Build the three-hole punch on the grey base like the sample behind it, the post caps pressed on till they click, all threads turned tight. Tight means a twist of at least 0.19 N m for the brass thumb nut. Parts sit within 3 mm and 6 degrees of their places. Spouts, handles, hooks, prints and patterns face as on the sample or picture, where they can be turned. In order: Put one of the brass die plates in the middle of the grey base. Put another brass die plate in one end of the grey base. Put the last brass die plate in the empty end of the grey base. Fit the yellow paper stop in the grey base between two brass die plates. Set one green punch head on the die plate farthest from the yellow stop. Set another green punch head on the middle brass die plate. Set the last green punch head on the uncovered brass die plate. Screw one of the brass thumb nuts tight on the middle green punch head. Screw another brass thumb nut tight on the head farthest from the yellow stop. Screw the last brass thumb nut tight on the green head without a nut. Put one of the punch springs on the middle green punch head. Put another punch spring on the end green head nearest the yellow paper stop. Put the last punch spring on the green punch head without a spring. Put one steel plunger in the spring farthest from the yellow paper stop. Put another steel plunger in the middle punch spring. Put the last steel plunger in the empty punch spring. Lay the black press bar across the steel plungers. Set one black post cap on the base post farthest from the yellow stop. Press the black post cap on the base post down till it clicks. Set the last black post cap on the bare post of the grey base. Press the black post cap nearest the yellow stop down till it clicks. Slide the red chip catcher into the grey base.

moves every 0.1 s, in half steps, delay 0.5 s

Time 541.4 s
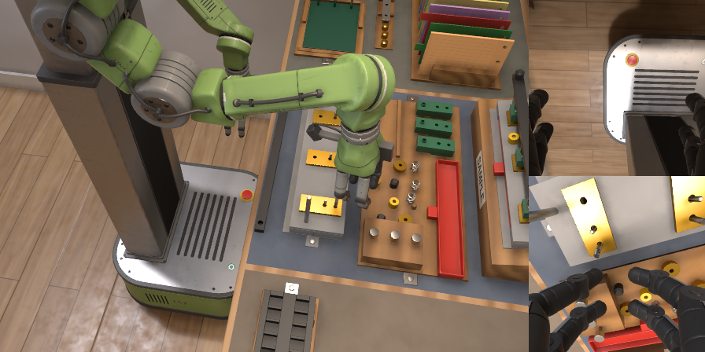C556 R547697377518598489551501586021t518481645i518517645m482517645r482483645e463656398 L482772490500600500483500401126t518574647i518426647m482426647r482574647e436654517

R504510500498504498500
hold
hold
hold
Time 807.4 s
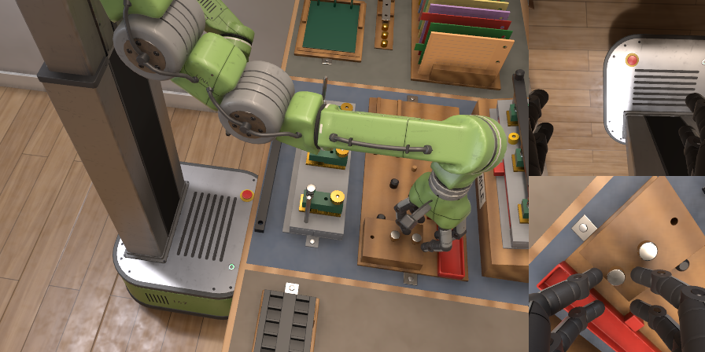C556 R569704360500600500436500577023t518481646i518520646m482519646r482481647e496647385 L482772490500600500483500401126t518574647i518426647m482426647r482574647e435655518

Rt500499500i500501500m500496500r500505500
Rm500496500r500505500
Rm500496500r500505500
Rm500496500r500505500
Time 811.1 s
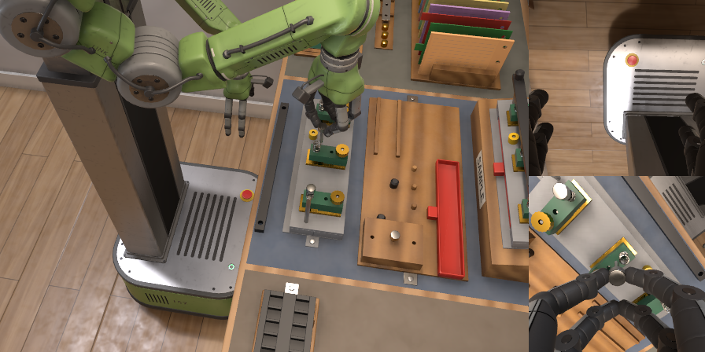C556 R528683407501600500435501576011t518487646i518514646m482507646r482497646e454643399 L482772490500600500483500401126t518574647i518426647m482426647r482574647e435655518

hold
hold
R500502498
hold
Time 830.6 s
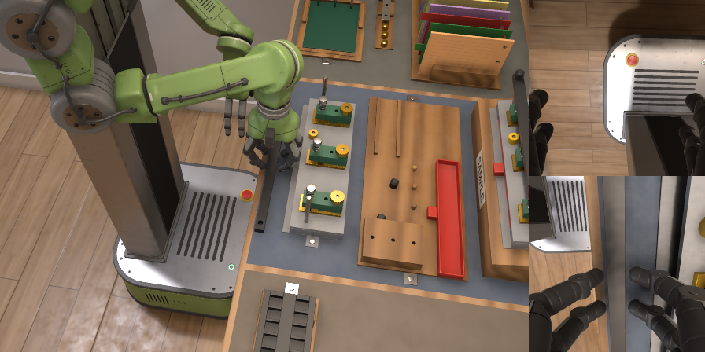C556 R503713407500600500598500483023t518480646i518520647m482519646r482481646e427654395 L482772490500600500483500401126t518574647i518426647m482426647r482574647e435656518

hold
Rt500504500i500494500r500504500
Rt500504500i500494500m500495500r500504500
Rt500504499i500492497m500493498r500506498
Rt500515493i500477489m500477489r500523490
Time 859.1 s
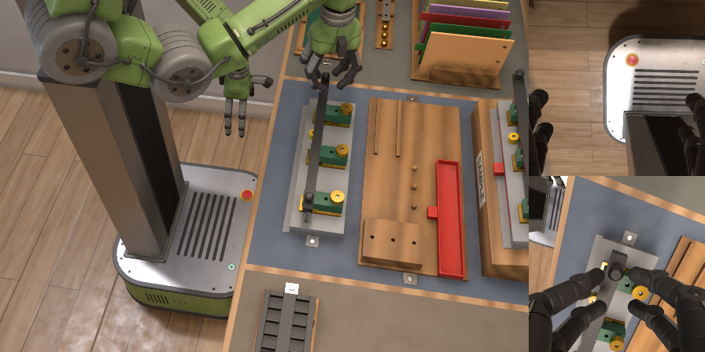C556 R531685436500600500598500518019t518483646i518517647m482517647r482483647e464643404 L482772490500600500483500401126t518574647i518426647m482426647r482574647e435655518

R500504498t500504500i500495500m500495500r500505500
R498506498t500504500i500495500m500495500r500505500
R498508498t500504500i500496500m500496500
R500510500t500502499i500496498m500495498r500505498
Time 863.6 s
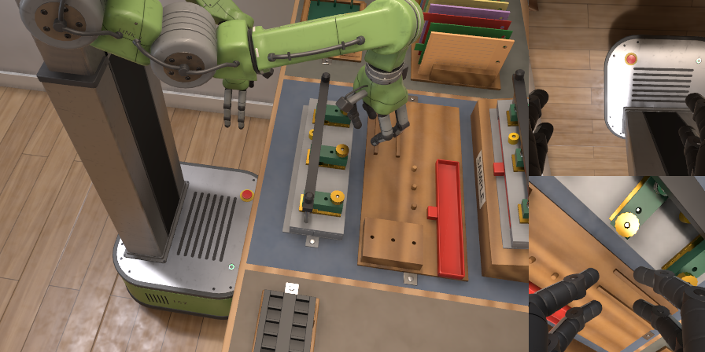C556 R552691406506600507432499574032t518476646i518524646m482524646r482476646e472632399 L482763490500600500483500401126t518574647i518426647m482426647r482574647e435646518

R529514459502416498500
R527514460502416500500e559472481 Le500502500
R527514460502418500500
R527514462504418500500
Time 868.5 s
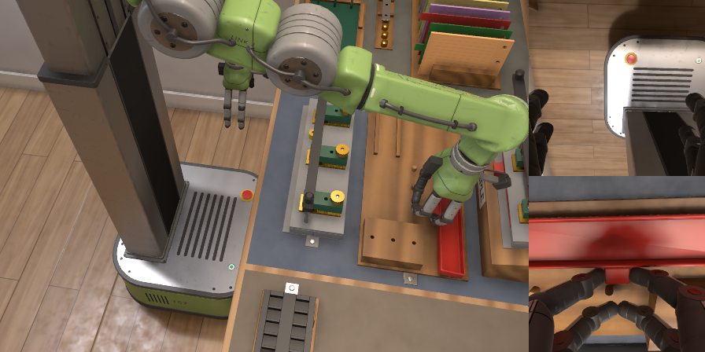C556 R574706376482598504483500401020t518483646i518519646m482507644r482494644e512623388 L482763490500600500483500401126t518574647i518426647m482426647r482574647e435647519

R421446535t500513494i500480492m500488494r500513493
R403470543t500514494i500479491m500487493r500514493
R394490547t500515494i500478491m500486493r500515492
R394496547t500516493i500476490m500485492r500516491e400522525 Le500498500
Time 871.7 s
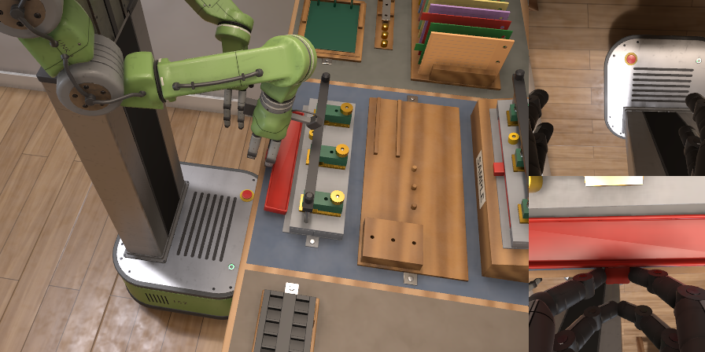C556 R498709409485599502483499401018t518484646i518518647m482506644r482495644e432643395 L482763490500600500483500401126t518574647i518426647m482426647r482574647e435647519

R502508500
R502508500
R500508500
hold
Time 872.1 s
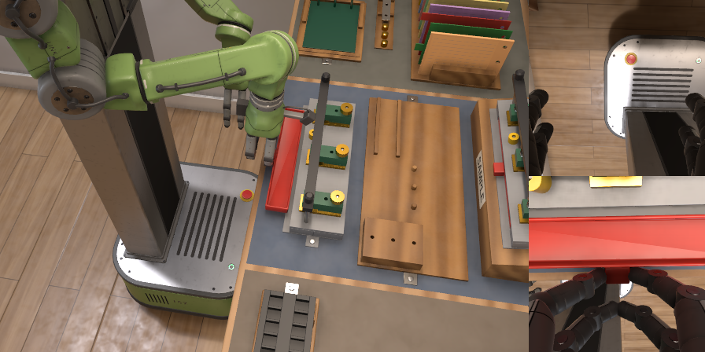C556 R498710409495600501484500401018t518484646i518518647m482506644r482495644e426642393 L482763490500600500483500401126t518574647i518426647m482426647r482574647e435647519

hold
hold
R502500500502500504500
R506500499503500510500
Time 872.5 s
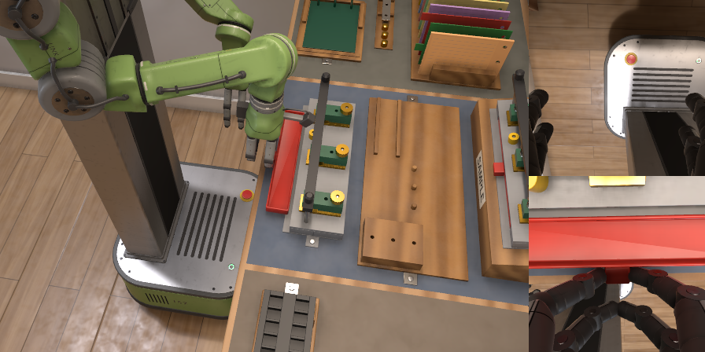C556 R498712410494600501484500401018t518484646i518518647m482506644r482495644e427643393 L482763490500600500483500401126t518574647i518426647m482426647r482574647e435647519

R510500499503500510500
R512500497
R512500497
R510500497
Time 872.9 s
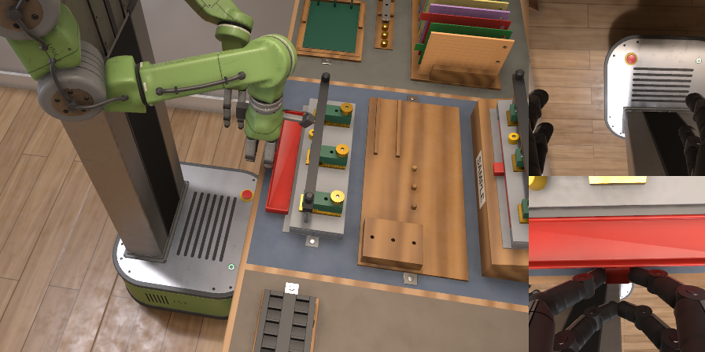C556 R498712410493600501484500401018t518484646i518518647m482506644r482495644e427643393 L482763490500600500483500401126t518574647i518426647m482426647r482574647e435647519

R510500497
R512500499
R512500499
R512500497
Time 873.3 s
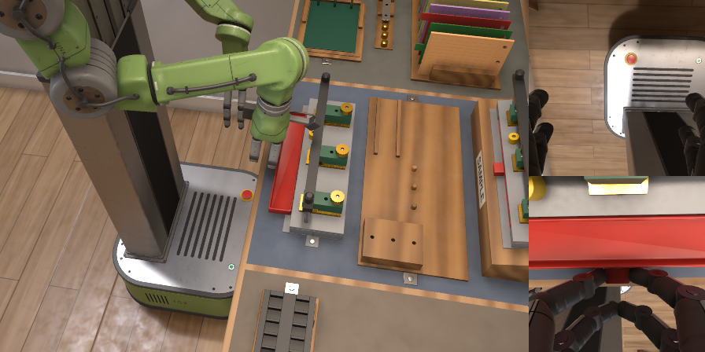C556 R500712409489599502484501401018t518484646i518518647m482506644r482495644e431644395 L482763490500600500483500401126t518574647i518426647m482426647r482574647e435647519

R510500497
R510500497
R512500497
R512500497
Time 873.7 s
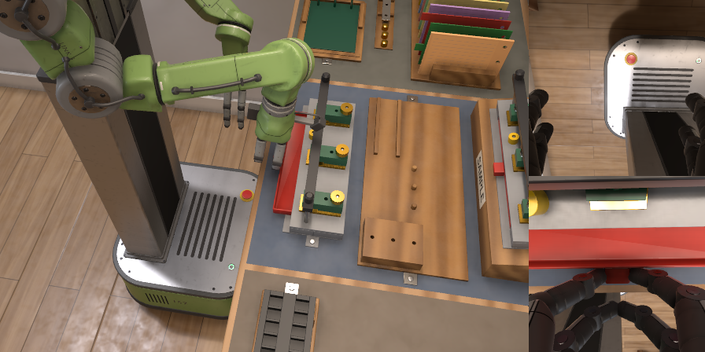C556 R502712409489599502484501401018t518484646i518518647m482506644r482495644e433644396 L482763490500600500483500401126t518574647i518426647m482426647r482574647e435647519

R512500499
R512500499
R512500497
R510502497i501479491
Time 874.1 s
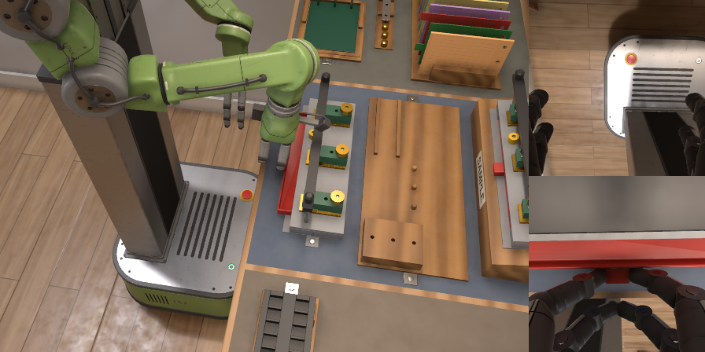C556 R504712408489599502484501401018t518484646i518518647m482506644r482495644e435645396 L482763490500600500483500401126t518574647i518426647m482426647r482574647e435647519

R510502497
R512500499
R512500499t500517493i501475489m500483491r500518490
R512502497t500514494i501479491m500487493r500514492
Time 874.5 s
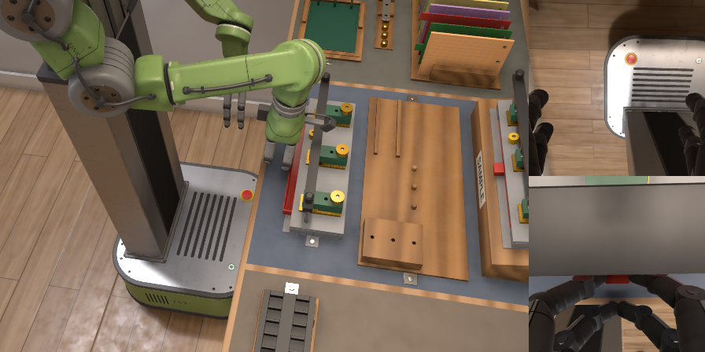C556 R506712408489599502484501401018t518484646i518518647m482506644r482495644e437645397 L482763490500600500483500401126t518574647i518426647m482426647r482574647e435647519

R510500497i501479491
R510500497t500516493i501477490m500485492r500516491
R508502499t500514494i501479491m500487493r500513493
Ri501479491
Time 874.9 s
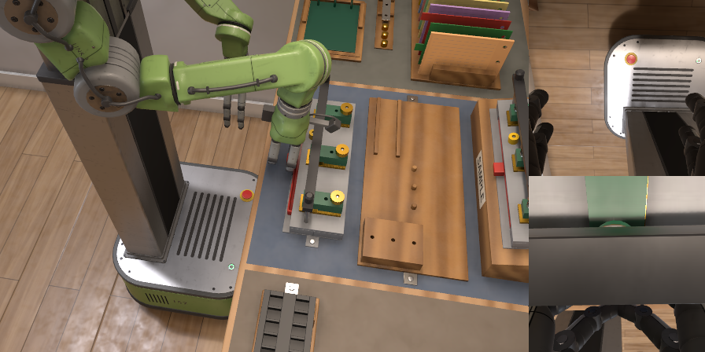C556 R509712408489599502484501401018t518484646i518518646m482506644r482495644e439646397 L482763490500600500483500401126t518574647i518426647m482426647r482574647e435647519

R502500500t500516493i501477490m500485492r500515492
Rt500519492i501473488m500481490r500519489
Rt500521491i501470486m500478488r500522487
Rt500510496i501485495m500489495r500511495
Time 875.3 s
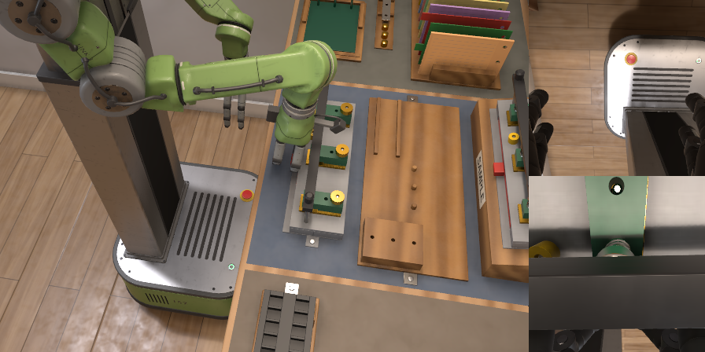C556 R510712407489599502484501401018t518484646i518518646m482506644r482496644e441646397 L482763490500600500483500401126t518574647i518426647m482426647r482574647e435647519

Rt500499500i500500501m500501500r500500501
Ri500501500r500499500
Rt500498500i500502500m500502500r500498500
Rt500498499i500502499m500502499r500498499
Rt500497500i500503500m500503500r500497500
Rt500492500i500508500m500512501r500486501
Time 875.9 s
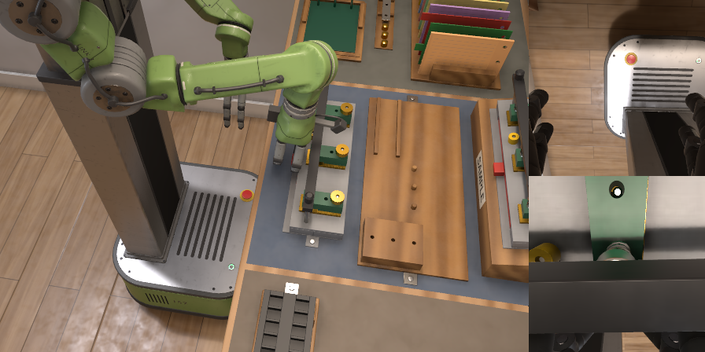C556 R511712408489599502484501401019t518483647i518519647m482507644r482495645e441646397 L482763490500600500483500401126t518574647i518426647m482426647r482574647e435647519

Rt500491500i500510500m500513502r500485502
Rt500492500i500510500m500511502r500487502
Rt500495500i500508500m500507501r500493501
R502492498t500501500i500499500m500504501r500496500
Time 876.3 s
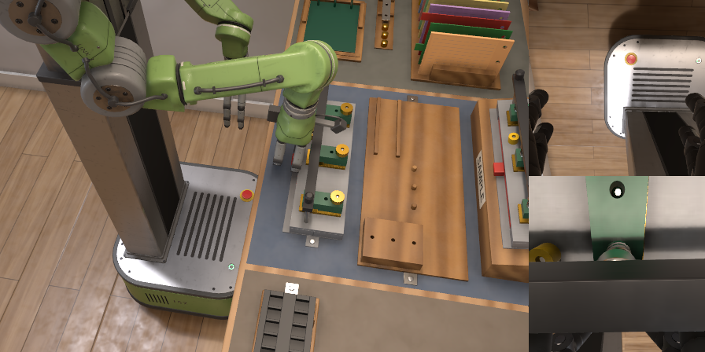C556 R511712408489599502484501401024t518481646i518520646m482509644r482493644e441646397 L482763490500600500483500401126t518574647i518426647m482426647r482574647e435647519

R500478498i500496499m500498499r500502499
R492462505500510500500m500498499r500502499
R481452516500522498500t500499500i500499500m500502500r500498500
R466442527497536494500t500497500i500504501m500508501r500492501
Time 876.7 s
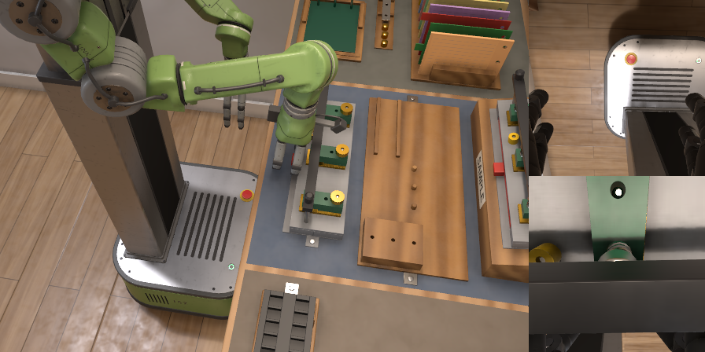C556 R511712408489599502484500401041t518472646i518529646m482522646r482478646e441646397 L482763490500600500483500401126t518574647i518426647m482426647r482574647e435647519

R453430536495550492500t500496500i500505501m500509501r500491501
R445428541495558492500
R447432539495556492500
R459448532495546494500
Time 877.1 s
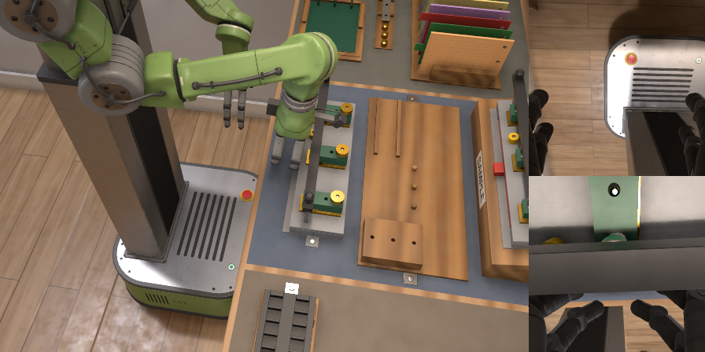C556 R509705409490599503477501403036t518473646i518526646m482521645r482479646e439644397 L482763490500600500483500401126t518574647i518426647m482426647r482574647e435647519

R470464525498534498500
R483480516498520500500
hold
hold
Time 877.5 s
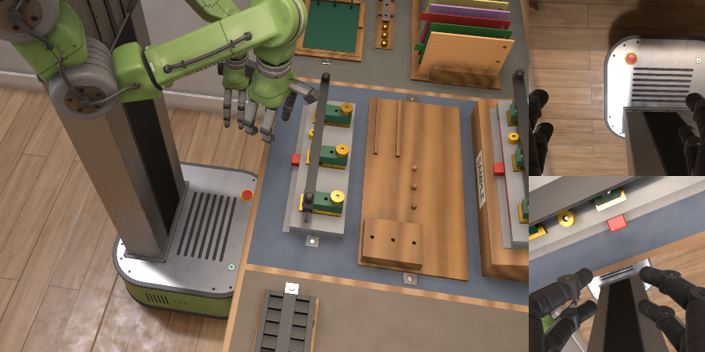C556 R499690416498600502443500418045t518469646i518530647m482530646r482470647e429640390 L482763490500600500483500401126t518574647i518426647m482426647r482574647e435647519

hold
hold
hold
hold
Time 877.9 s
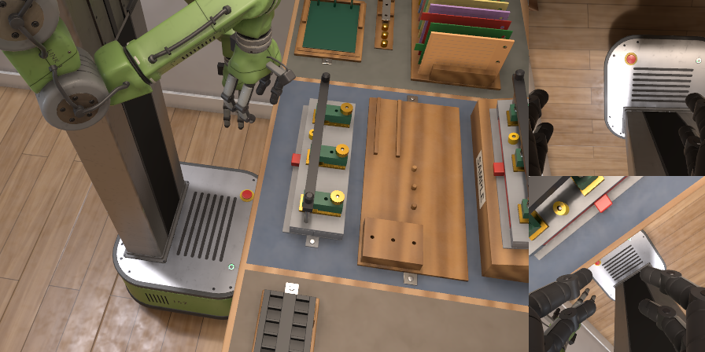C556 R495685420500600500430500429045t518469646i518530647m482530646r482470647e428639385 L482763490500600500483500401126t518574647i518426647m482426647r482574647e435647519

R502500500
hold
hold
hold
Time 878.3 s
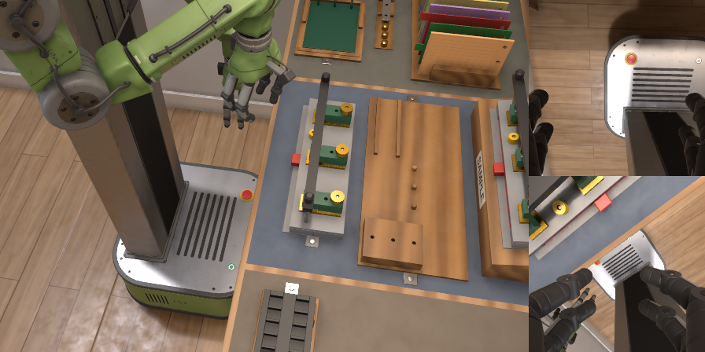C556 R495685420500600500430500429045t518469646i518530647m482530646r482470647e428639385 L482763490500600500483500401126t518574647i518426647m482426647r482574647e435647519

hold
hold
hold
hold
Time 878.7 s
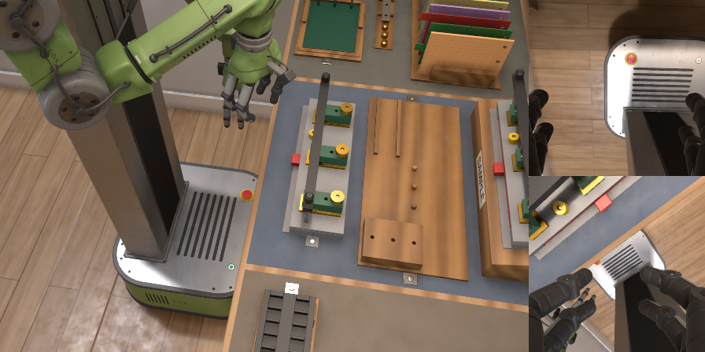C556 R495685420500600500430500429045t518469646i518530647m482530646r482470647e429639386 L482763490500600500483500401126t518574647i518426647m482426647r482574647e435647519

done
